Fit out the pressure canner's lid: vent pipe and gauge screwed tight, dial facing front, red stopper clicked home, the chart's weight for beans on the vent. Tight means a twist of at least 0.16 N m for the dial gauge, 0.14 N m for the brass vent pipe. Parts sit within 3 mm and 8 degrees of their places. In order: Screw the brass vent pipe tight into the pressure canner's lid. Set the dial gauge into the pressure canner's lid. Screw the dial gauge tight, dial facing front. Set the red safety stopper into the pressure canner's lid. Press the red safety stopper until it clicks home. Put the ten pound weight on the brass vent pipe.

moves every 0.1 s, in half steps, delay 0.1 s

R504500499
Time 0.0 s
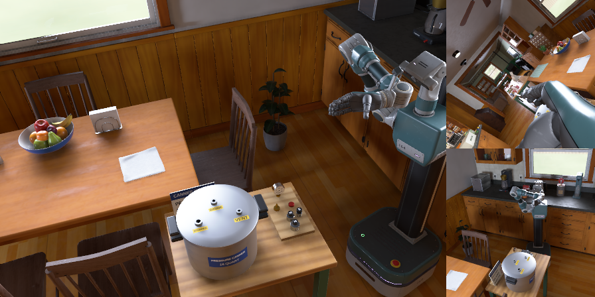C539 R587695533441500419419500559096t515488623i521606624m504606625r487607622l472604602e616691633

R504498499
R504492499e500492500
R503482499e500484500
R503474499e498476499
R504468499e497470501
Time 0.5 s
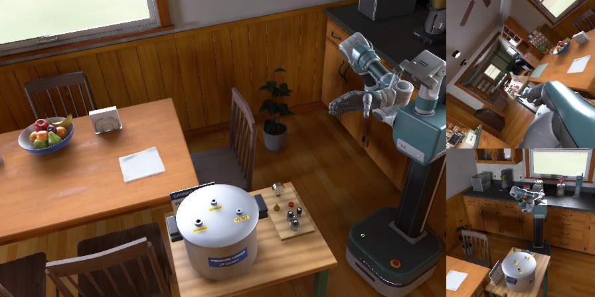C539 R587693532441500419419501559096t515488623i521606624m504606625r487607622l472604602e616688633

R504462499e497462501
R504454499e499458502
R503448499e499456502
R504448499e499456502
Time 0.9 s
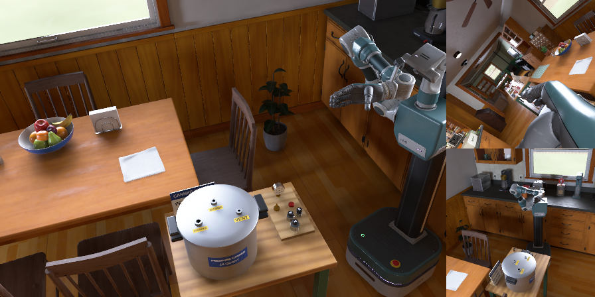C539 R587684533441501419419501559096t515488623i521606624m504606625r487607622l472604602e616679633

R504450499e499456502
R504454499e499458502
R503458499e499458502
R503458499e498458499
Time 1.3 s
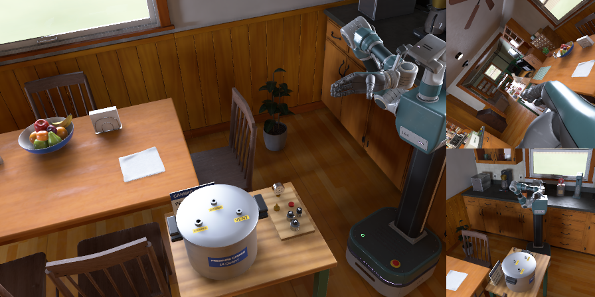C539 R587674533441501419419501559096t515488623i521606624m504606625r487607622l472604602e616670633

R504456499e498458499
R504458499e498458499
R504456499e499458502
R503456499e499458502
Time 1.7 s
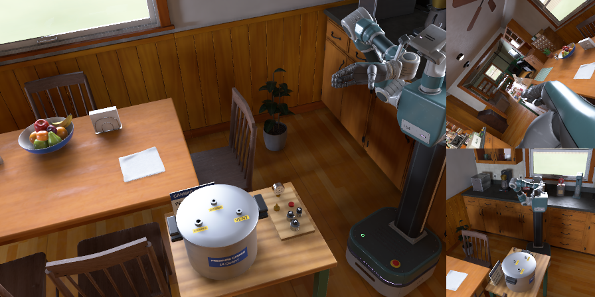C539 R587665533441501419419501559096t515488623i521606624m504606625r487607622l472604602e616661633

R504458499e499458502
R504460499e498458499
R504456499e498458499
R503456499e498458499
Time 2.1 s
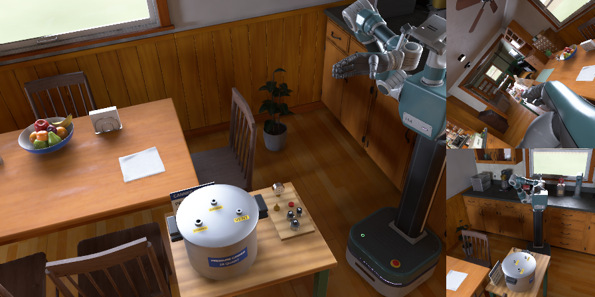C539 R587656533441501419419501559096t515488623i521606624m504606625r487607622l472604602e616652633

R504458499e497458501
R504456499e499458502
R504456499e500458500
R504458499e500458500
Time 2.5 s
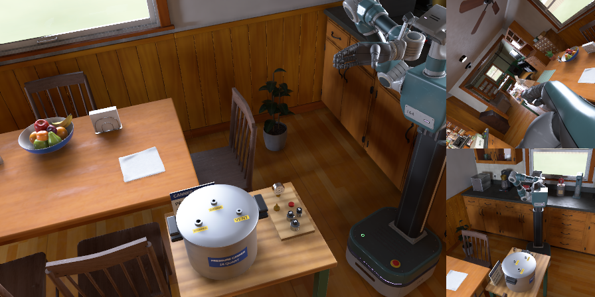C539 R587647533441501419419501559096t515488623i521606624m504606625r487607622l472604602e616643633

R504458499e498458499
R504454499e498458499
R503456499e498458499
R503458499e500458500
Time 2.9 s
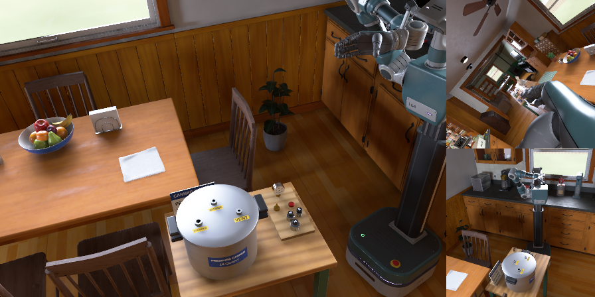C539 R587638533441501419419501559096t515488623i521606624m504606625r487607622l472604602e616634633

R504460499e500458500
R506456500e500458500
R504456499e498458499
R504454499e498458499
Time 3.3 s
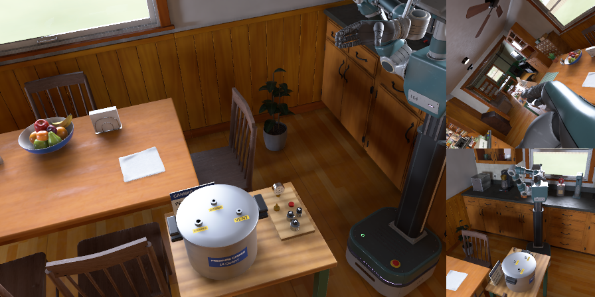C539 R587629533441501419419501559096t515488623i521606624m504606625r487607622l472604602e616625633

R504458499e498458499
R504456499e500458500
R504458499e498458499
R504458499e498458499
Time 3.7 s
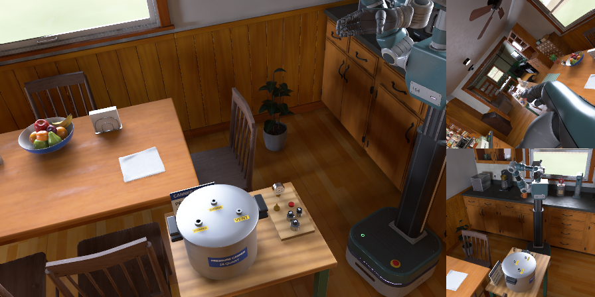C539 R587620533441501419419501559096t515488623i521606624m504606625r487607622l472604602e616616633

R504464499e498458499
R504472499e498462499
R505480497e498474499
R505488497e498488499
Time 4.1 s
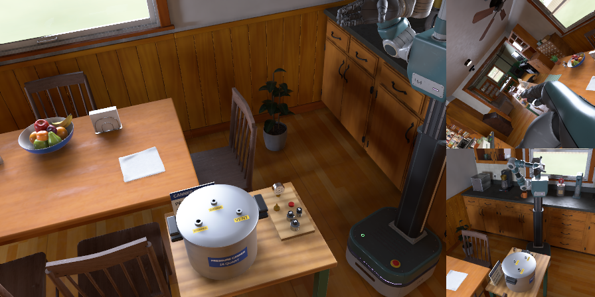C539 R587614533441500419419501559096t515488623i521606624m504606625r487607622l472604602e616609633

hold
hold
hold
B501500500
R504498499 B506500502
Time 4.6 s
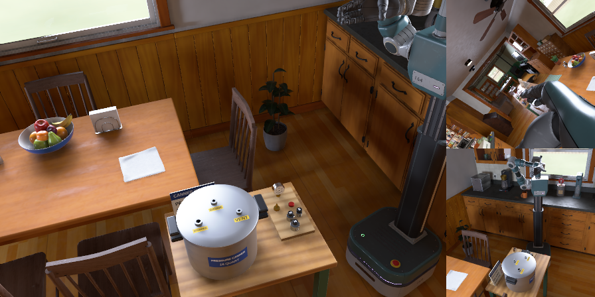C539 R587613533441501419419501559096t515488623i521606624m504606625r487607622l472604602e615608633

B514499505
B523499509
B532499511
B539499514
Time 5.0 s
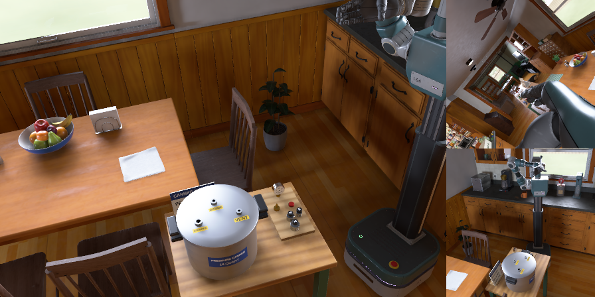C539 R583612528442500418418501558096t515488623i521606624m504606625r487607622l472604602e608608627

B544498516
B548498517
B552498518
B554498519
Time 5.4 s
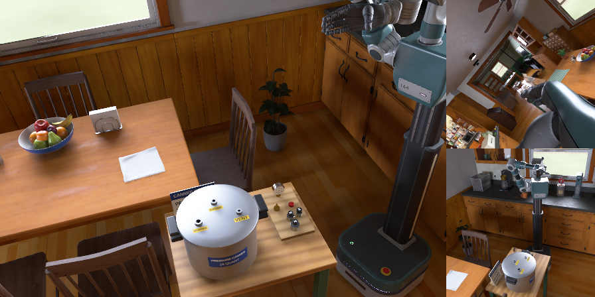C539 R570613513446501416416501554096t515488623i521606624m504606625r487607622l472604602e589608613

B554498520
B553498519
B551498518
B548498517
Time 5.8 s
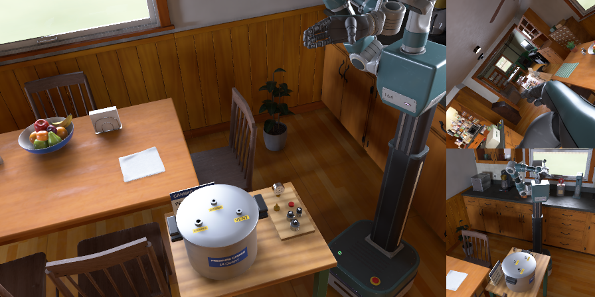C539 R555613494451501413413501549096t515488623i521606624m504606625r487607622l472604602e570608595

B543499515
B537499513
B529499510
B521499508
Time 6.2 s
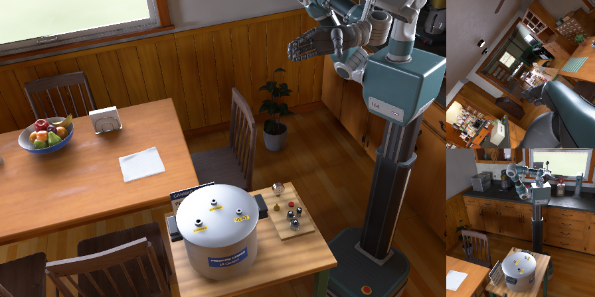C539 R545613479455501411411501545096t515488623i521606624m504606625r487607622l472604602e557608582

B513499505
hold
hold
hold
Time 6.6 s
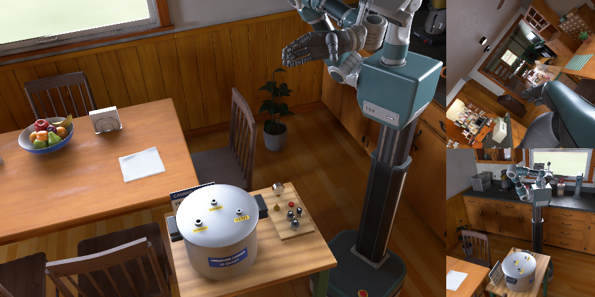C539 R543613476456500410410501544096t515488623i521606624m504606625r487607622l472604602e554608580

hold
hold
hold
hold
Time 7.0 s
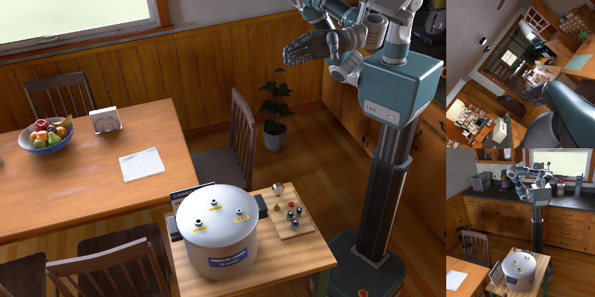C539 R543613476456501410410501544096t515488623i521606624m504606625r487607622l472604602e554608580

hold
hold
hold
hold
